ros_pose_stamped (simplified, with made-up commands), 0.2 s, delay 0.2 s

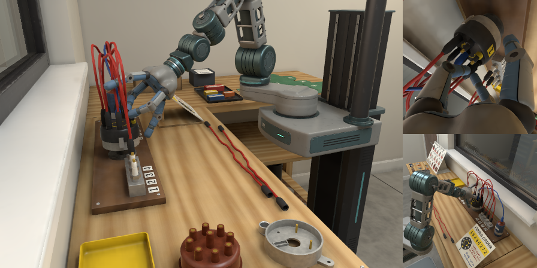R 634 64 1012, 79 23 -56, -35 93 -10, 5, tips 0 -11 156, 97 0 156, 0 13 157, -98 0 155. Base. Camera 755 963 1283, -32 -88 -36, -94 34 -2
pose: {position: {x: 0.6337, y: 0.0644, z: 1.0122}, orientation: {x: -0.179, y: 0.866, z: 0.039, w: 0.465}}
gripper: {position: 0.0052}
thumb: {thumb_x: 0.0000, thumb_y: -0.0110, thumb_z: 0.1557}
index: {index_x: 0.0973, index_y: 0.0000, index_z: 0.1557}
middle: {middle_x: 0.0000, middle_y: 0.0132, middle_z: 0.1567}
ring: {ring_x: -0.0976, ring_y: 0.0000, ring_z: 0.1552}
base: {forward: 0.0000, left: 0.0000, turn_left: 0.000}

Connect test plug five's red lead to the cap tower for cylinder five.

pose: {position: {x: 0.6343, y: 0.0643, z: 0.9928}, orientation: {x: -0.179, y: 0.867, z: 0.039, w: 0.463}}
gripper: {position: 0.0000}
thumb: {thumb_x: 0.0000, thumb_y: 0.0156, thumb_z: 0.1362}
index: {index_x: 0.0985, index_y: 0.0000, index_z: 0.1556}
middle: {middle_x: 0.0000, middle_y: -0.0279, middle_z: 0.1221}
ring: {ring_x: -0.0984, ring_y: 0.0000, ring_z: 0.1553}
base: {forward: 0.0001, left: 0.0000, turn_left: 0.000}
